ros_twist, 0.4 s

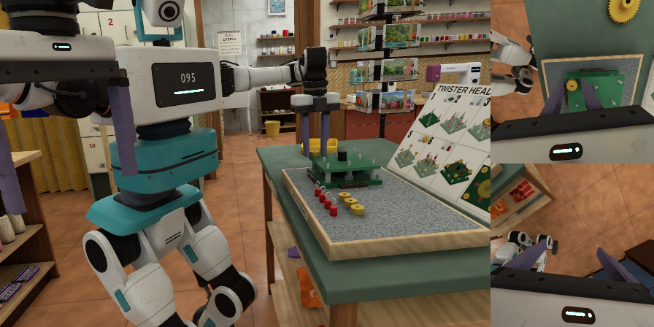R 330 -386 218, 0 0 -100, 0 -100 0, 128. L 353 281 99, 0 0 -100, 72 70 0, 42. Base. Camera 707 -564 333, -56 78 -28, 82 57 -6

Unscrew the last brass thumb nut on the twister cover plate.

right_twist: {linear: {x: 0.000, y: 0.000, z: 0.000}, angular: {x: 0.00, y: 0.00, z: 0.00}}
right_gripper: {position: 0.128}
left_twist: {linear: {x: 0.000, y: 0.000, z: 0.000}, angular: {x: 0.00, y: 0.01, z: 0.00}}
left_gripper: {position: 0.000}
cmd_vel: {linear: {x: 0.000, y: 0.000}, angular: {z: 0.000}}
